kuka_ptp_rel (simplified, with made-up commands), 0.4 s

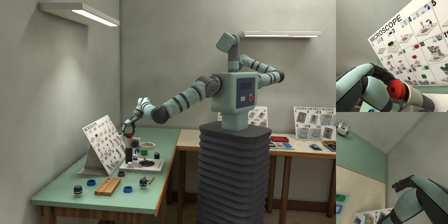R joints -52 85 78 117 126 -89 36, 305 -477 481, 0 0 -100, 100 7 0, 81, tips 13 -10 103, 18 89 104, 3 90 105. L joints 21 60 -22 107 75 -132 150, 425 449 202, 0 -1 -100, -24 -97 0, 35, tips 13 -15 104, 20 -62 106, 5 -62 106. Torso joints 335. Base. Camera -843 1514 631, 66 -73 -17, -74 -67 2

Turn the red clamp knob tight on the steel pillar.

L: PTP_REL {A1 -4.22, A2 3.68, A3 1.54, A4 3.23, A5 -8.23, A6 15.44, A7 -18.61}
L: GRIP(15.6)
L: SET_thumb({thumb_x 2.1, thumb_y -23.8, thumb_z -7.3})
L: SET_index({index_x -1.7, index_y 11.3, index_z -3.2})
L: SET_middle({middle_x 0.0, middle_y 10.5, middle_z -5.0})
